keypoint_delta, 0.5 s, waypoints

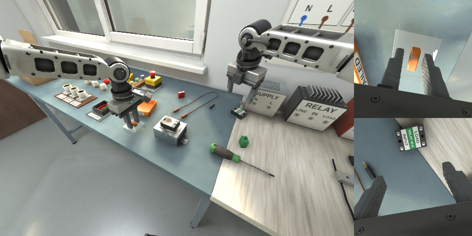R 247 270 434, 17 98 12, 58 0 -81, 80. L -173 352 363, 0 100 0, -49 0 -87, 27. Base. Head 6 42. Camera 397, 0 67 74, 100 0 0

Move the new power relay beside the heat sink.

R519535512500500500499500499 L500500500500500500500499500
